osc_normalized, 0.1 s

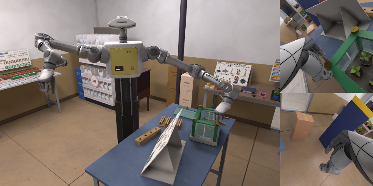R 521 -453 440, 0 0 -100, 98 -21 0, 21, tips 14 24 134, 17 77 136, 7 47 80, -11 43 71. L 554 606 182, 0 0 -100, -58 82 0, 22, tips 14 -24 134, 16 -77 135, 7 -47 79, -11 -44 69. Base. Camera 1614 0 851, -93 7 -37, 9 100 -2

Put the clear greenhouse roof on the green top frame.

[0.000, 0.000, 0.000, 0.000, 0.000, 0.000, 0.59, 0.000, 0.000, 0.000, 0.000, 0.000, 0.000, 0.000, 0.000, 0.000, 0.000, 0.000, 0.000, 0.001, 0.000, 0.009, 0.000, 0.000, 0.000, 0.59, 0.000, 0.000, 0.000, 0.000, 0.000, 0.000, 0.001, 0.001, 0.006, 0.000, 0.000, 0.000, 0.000, 0.000, 0.000]
